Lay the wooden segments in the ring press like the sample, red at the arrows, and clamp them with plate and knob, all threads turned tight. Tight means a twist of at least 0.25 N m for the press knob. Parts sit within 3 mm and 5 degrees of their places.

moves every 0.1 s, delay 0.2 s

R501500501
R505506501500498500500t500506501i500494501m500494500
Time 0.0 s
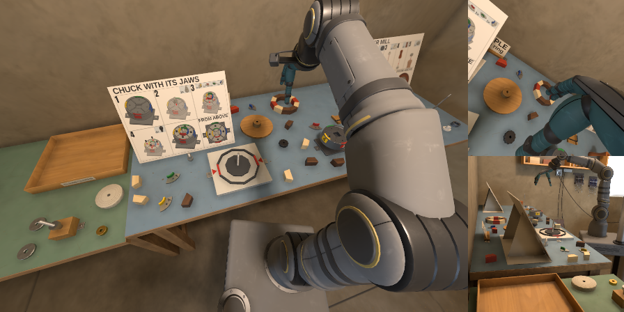C554 R538569360501600500508500600081t513490603i518589604m503590605e541546259

R511516503500494500500t500511501i500489501m500488500
R521530505500487500500t500511501i500488501m500488500
R530544508500480500500t500512500i500489500m500488500
R538555509500472501500t500511500i500490500m500489500
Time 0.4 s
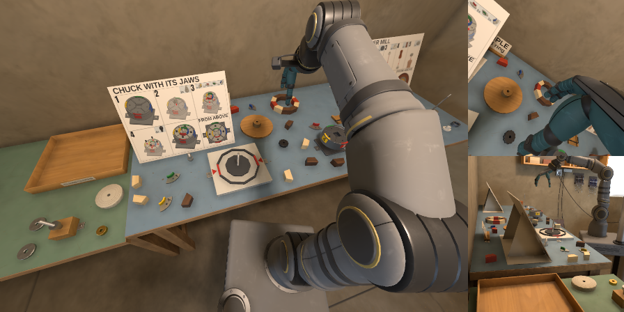C554 R541573360501600500503500600067t513499605i518579606m503579605e541546258

R542561510500467501500t500505500i500498500m500498500
R543563510500463501500t501516499i500490499m500494499
R543562511501462500500t500503500i500497500m500497500
R543561511501461500500t500510499i500493499m500494499
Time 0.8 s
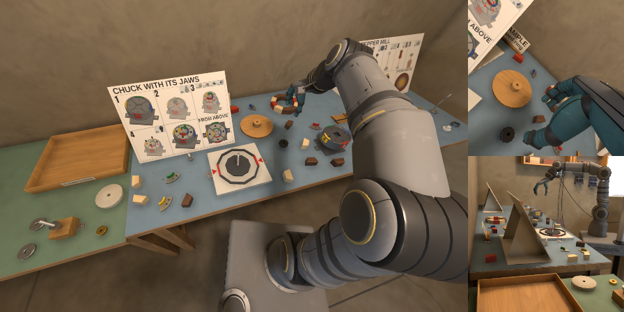C554 R554594363500600499466501594043t513513605i518568605m503570605e544546264

R543560511502460500500t500496500i500502500m500499500
R544560511501461500500t500496500
R544560511501462500500
R542556510501467500500
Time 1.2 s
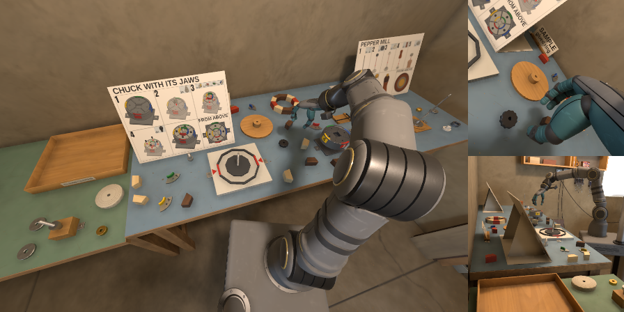C554 R566610366500600499434501575042t513513604i518567605m503567605e549550281

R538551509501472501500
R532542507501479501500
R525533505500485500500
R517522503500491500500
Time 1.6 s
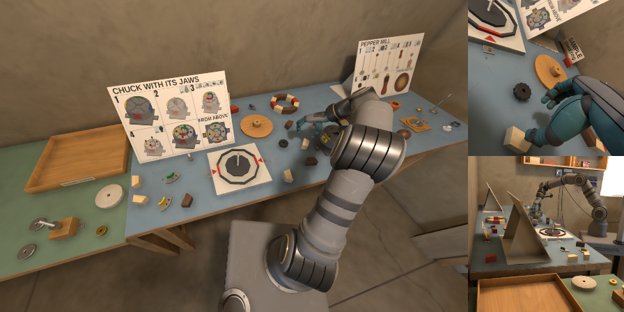C554 R578626369500600500414500550045t513511604i518568605m503568605e559561296

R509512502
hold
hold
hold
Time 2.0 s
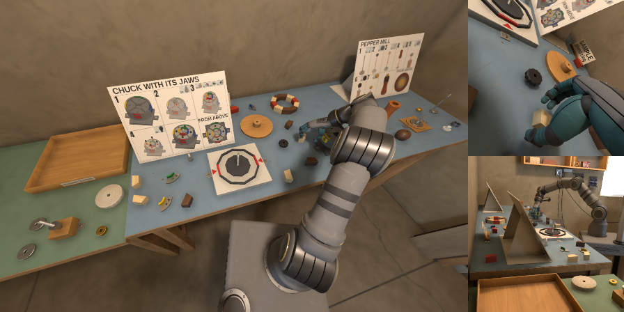C554 R582632370500600500410500543045t513511604i518568605m503568605e563566300

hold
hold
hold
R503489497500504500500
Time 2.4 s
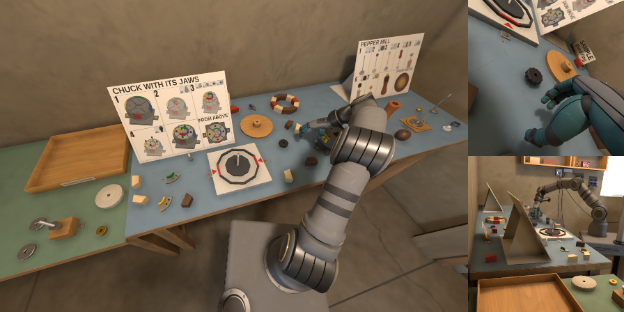C554 R582632370500600500410500543045t513511604i518568605m503568605e563566300

R507478494500508500500
R514464488500516500500
R521457482500523500500
R529458474500530500500
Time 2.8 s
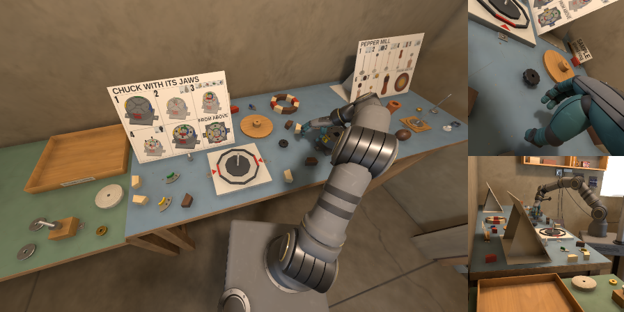C554 R584627368500600500413500550045t513511604i518568605m503568605e562563297

R536465467500534500500
R541480463500536500500
R543495461500536500500
R541513463500535500500
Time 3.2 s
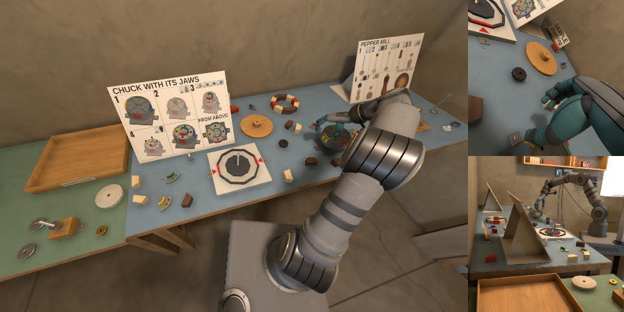C554 R594616359500600500435500576045t513511604i518568605m503568605e559555287

R537526467500533500500
R529535474500529500500
R523538480499525500500
R516535486499519500500
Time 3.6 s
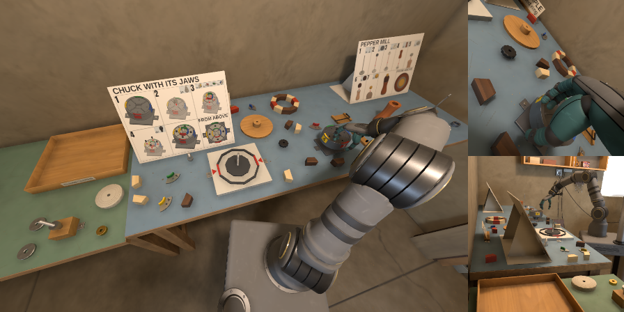C554 R605622349500600501466499594045t513511604i518568605m503568605e558552280

R511529490499513500500
R507522494499508499500m499501501
hold
hold
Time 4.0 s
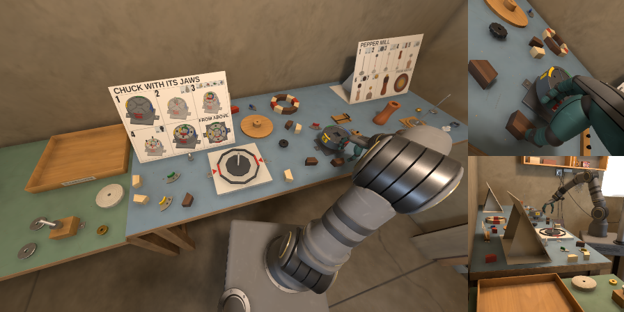C554 R610631345499600501483499599044t513511604i518568605m504566605e559552280

hold
Rm499504501
hold
R500502503t500503500i500497500m499498500
R499508504t500505500i500495500m500494499
R498515505499500500500t500505500i500495500m500494499
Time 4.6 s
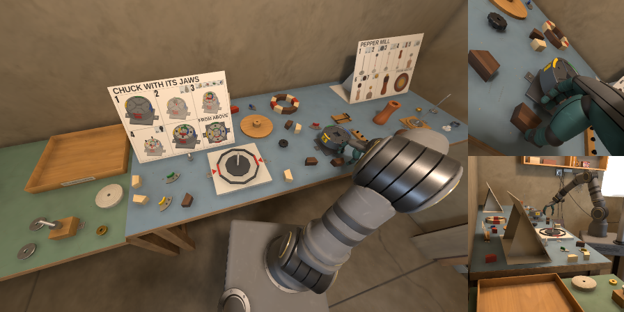C554 R610632344500600501485499599044t513511604i518568605m504567606e559551280

R497519505499501500500t500505500i500495500m500495500
R497523506t500504500i500495500m500496500
R498519505t500504500i500495500m500496500
R498516503t500504500i500495500m500496500
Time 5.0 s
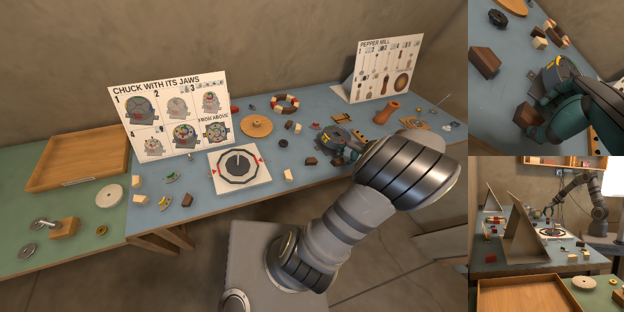C554 R610636345500600501485499599031t513516604i518562605m504557605e559552281

R499511502t500504500i500495500m500496500
Rt499500500i500495500m500501500
Ri500495500
R499499501t500499500i500495500
